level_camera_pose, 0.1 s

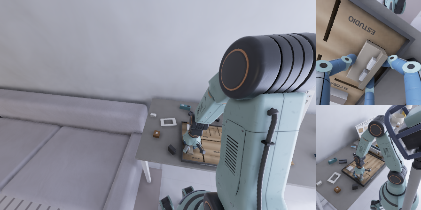R 192 655 302, 0 100 -2, -99 0 15, 44, tips 0 -33 147, 23 17 145, -23 17 145. Base. Camera 692, 0 69 72, 100 0 0
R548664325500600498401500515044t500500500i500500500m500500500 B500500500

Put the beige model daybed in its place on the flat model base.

R548664325503600498401503515029t500509498i497496498m503494498
